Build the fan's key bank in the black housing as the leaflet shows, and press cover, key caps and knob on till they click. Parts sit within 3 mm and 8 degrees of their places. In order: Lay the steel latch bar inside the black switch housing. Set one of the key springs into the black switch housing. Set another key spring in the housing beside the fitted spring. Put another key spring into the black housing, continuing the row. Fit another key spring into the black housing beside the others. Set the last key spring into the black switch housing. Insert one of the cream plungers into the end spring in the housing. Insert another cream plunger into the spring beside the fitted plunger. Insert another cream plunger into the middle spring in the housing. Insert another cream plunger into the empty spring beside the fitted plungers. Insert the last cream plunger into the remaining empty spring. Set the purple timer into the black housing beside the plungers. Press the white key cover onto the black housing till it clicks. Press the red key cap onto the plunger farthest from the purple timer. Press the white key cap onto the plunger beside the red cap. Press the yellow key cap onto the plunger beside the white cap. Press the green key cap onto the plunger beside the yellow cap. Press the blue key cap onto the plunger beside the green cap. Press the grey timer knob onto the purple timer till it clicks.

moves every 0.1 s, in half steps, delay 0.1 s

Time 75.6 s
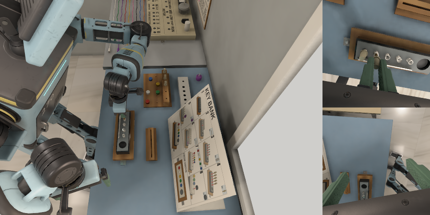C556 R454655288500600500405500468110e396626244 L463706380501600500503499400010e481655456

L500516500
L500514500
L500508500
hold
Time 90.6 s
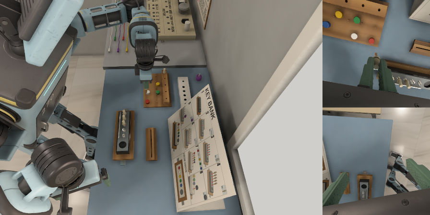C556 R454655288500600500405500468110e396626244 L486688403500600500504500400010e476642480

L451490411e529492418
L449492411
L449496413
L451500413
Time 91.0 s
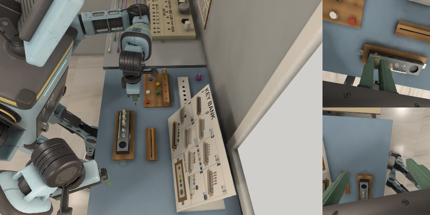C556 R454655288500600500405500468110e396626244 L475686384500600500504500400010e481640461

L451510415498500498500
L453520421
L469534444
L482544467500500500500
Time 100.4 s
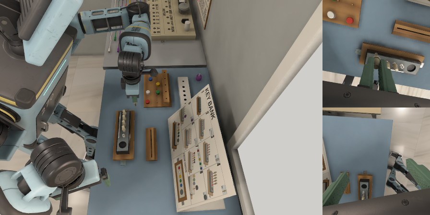C556 R454655288500600500405500468110e396626244 L475686382501600500504500400010e482637456

L458510406
L461520414
L470534438
L484546461
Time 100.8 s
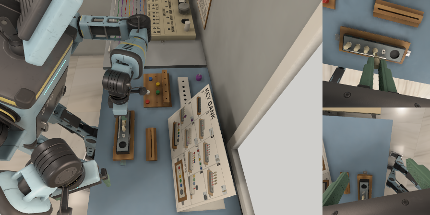C556 R454655288500600500405500468110e396626244 L466689362501600500504500400010e482640437

L493550482
L498546496e500518496
L500526500
L500508502
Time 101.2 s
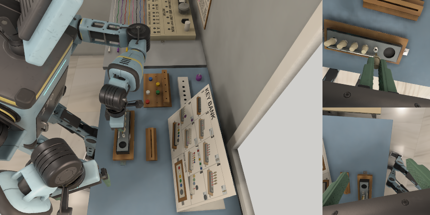C556 R454655288500600500405500468110e396626244 L464699359501600500504500400010e481644435

hold
hold
L500506502
L500512502
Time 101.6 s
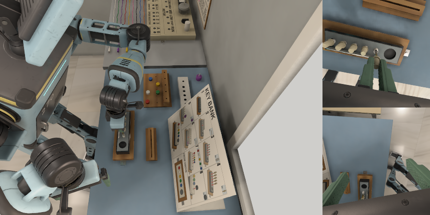C556 R454655288500600500405500468110e396626244 L464699359501600499504499400010e482644435

L500516500
L502516500
L502518500
L500520500
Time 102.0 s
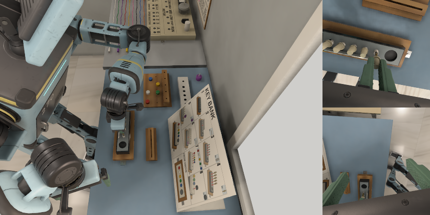C556 R454655288500600500405500468110e396626244 L464703359501600499504499400010e481646435

L500520500
L500518500
L500516500
L500514500
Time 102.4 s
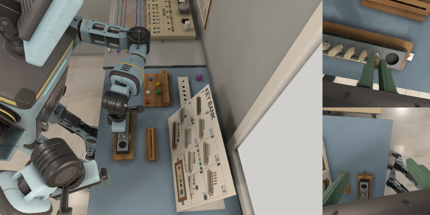C556 R454655288500600500405500468110e396626244 L464707359501600499504499400010e481649435

L500508500
hold
hold
L500506500
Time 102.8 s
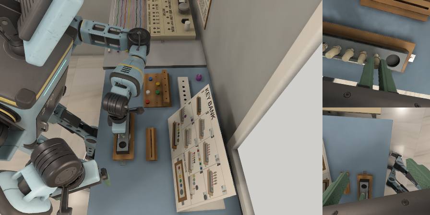C556 R454655288500600500405500468110e396626244 L464708359501600499504499400010e481649435

L500512500500500500510
L500510500500500500507
hold
hold
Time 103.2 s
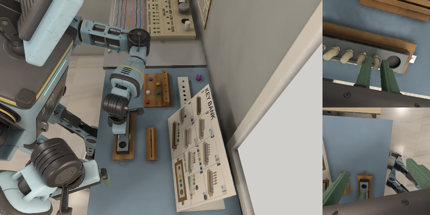C556 R454655288500600500405500468110e396626244 L464710359501600499504499400017e481650435

L500496500
L500478500
L502458502500500500526
L513450513500502498500
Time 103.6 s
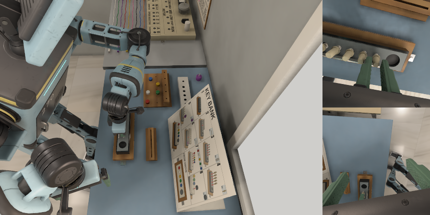C556 R454655288500600500405500468110e396626244 L464705359501600499504499400018e481648435

L526452527
L545466547500502496500e505472552
L562478566500504496500e504478574
L571490576500504496500e501488584
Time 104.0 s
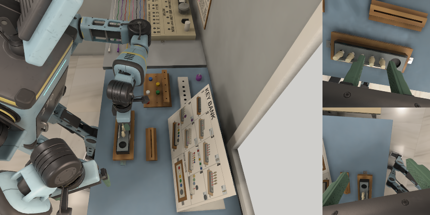C556 R454655288500600500405500468110e396626244 L474698369504600499501499400043e482642447

L573498576500504494500
L575502576500506494500
L573506576500506496500
L573510576500504496500
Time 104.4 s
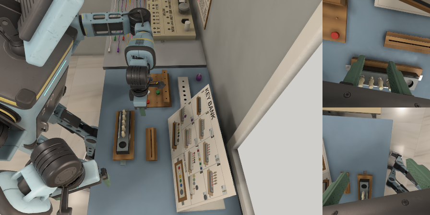C556 R454655288500600500405500468110e396626244 L490698386507600498497498400043e481642465

L573512576500504494500e482500567
L573514576500504494500e482498559
L573516574500504494500e481504553
L573518574500506494500e481508549
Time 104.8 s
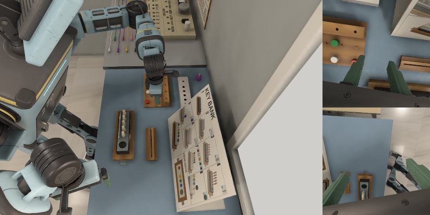C556 R454655288500600500405500468110e396626244 L506701402511599497494498400043e476643478

L573520574500506494500e481508543
L573520574500506494500e482508537
L573522574500506494500e484508531
L571524574500506494500e486510527
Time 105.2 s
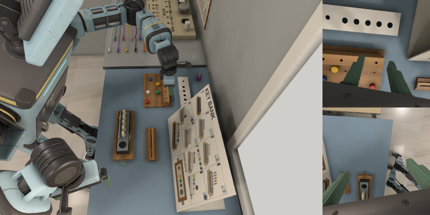C556 R454655288500600500405500468110e396626244 L523706419515599497489498401043e473645486

L573520574500506492500e487508523
L573520574500506492500e491510515
L573518574500506492500e494510508
L573518574500506494500e498508502
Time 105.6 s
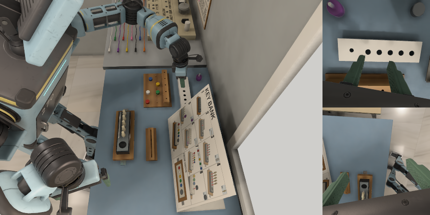C556 R454655288501600500405501468110e396626244 L539710435520598495484498401043e470647490

L573518574500506494500
L570514570500506492500
L566514568502506492500
L553512555502506494500
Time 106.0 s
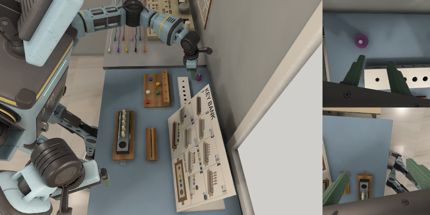C556 R454655288500600500405500468110e396626244 L554713451524597494479499402043e471650488

L538508538500504496500
L521504519
hold
hold
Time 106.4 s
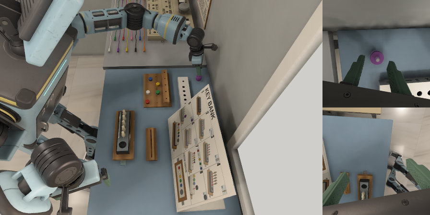C556 R454655288500600500405500468110e396626244 L560715456525597494478500403043e473651485

hold
L504508496
L508518494
L508528494
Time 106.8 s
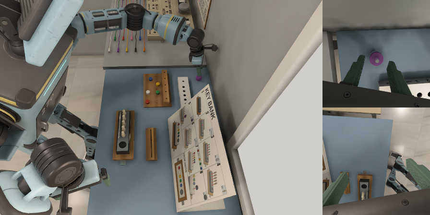C556 R454655288500600500405500468110e396626244 L560716456525597494478500403043e473652483

L504534498
L500532500
L500530502
L500522500
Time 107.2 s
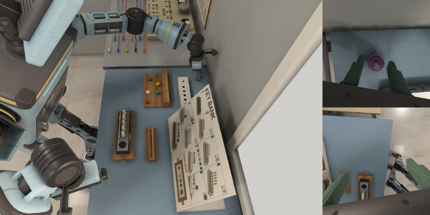C556 R454655288500600500405500468110e396626244 L561723455525597494478500403043e474655482

L500512498
L500506500
hold
hold
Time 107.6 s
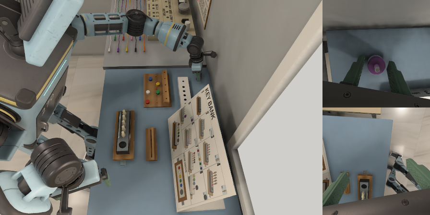C556 R454655288500600500405500468110e396626244 L561725455525597494478500403043e474657481

L500500498500500500460
L500500498500500500460
L500500500500500500462
hold
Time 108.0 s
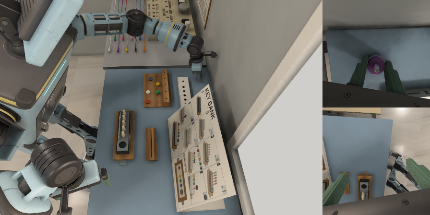C556 R454655288500600500405500468110e396626244 L561725455525597494478500403030e474657481

hold
hold
L496478496e499482510
L489456491500502500500
L474444469500504500500
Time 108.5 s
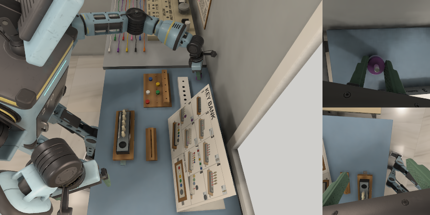C556 R454655288500600500405500468110e396626244 L560721454526596494477500403030e473653483

L455448449500506500500
L442456435500508500500
L436466428500508502500
L431472424500508502500e495480512
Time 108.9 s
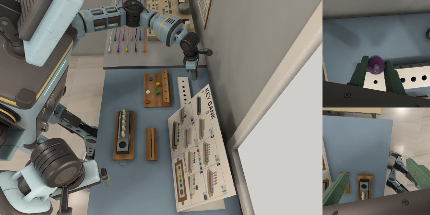C556 R454655288500600500405500468110e396626244 L548711441525596493472500404030e471649489

L431476424500508502500e498482506
L431478422500508500500e500488500
L431480422500508500500e504492494
L433478422498508502500e509490485
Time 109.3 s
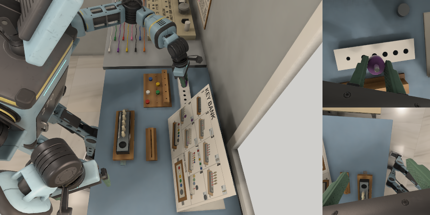C556 R454655288501600500405500468110e396626244 L533706424525596491467500406030e470646490

L429482422498510502500e513492479
L429478424500510500500e513490477
L429478424500510500500e516490469
L431480424500510500500e518490465
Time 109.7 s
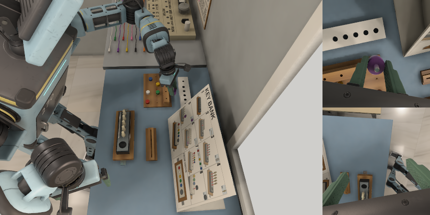C556 R454655288500600500405500468110e396626244 L517701407524596489460500408030e473643485

L431482424500510502500
L431482422500512502500
L431484422500512500500
L431486422500512500500
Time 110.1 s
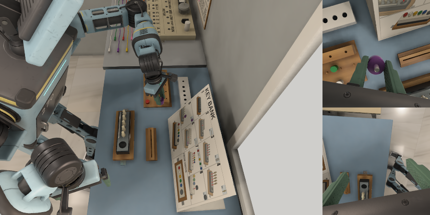C556 R454655288500600500405500468110e396626244 L501697390523597487452500412030e478642474

L431488422500512500500e518488437
L429490422500512500500
L429492420500514500500
L431494420500514500500
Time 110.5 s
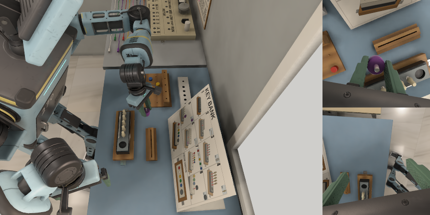C556 R454655288500600500405500468110e396626244 L486695373522596485444500417030e482641458

L431496422500514500500
L431502422500514500500e501496416
L433508424500512500500e497498414
L442518435498510498500e494508426
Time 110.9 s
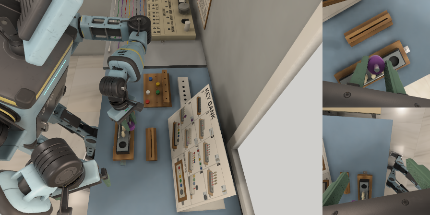C556 R454655288500600500405500468110e396626244 L471695355520597484436501423030e482640439

L455530451498510498500
L476544473
L491554490500504502500
L500552498500502500500
